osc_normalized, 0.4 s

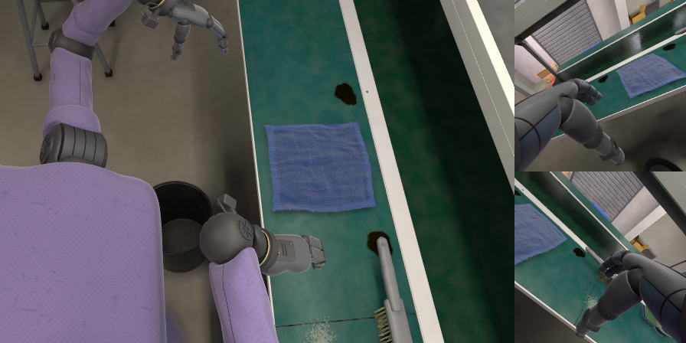R 523 -4 944, 0 0 -100, 100 0 0, 83, tips 17 -11 104, 26 92 107, 7 92 107. L 414 477 947, 2 -21 -98, -99 -15 2, 83, tips 17 11 104, 26 -92 107, 7 -92 107. Camera 415 -280 1767, 9 48 -87, 99 -13 3

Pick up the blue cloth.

[0.002, 0.000, -0.001, 0.000, 0.000, 0.000, -1.00, 0.000, 0.000, 0.000, 0.000, 0.000, 0.000, 0.000, 0.000, 0.000, 0.152, 0.011, -0.158, -0.117, 0.010, 0.028, -1.00, 0.000, 0.000, 0.000, 0.000, 0.000, 0.000, 0.000, 0.000, 0.000]
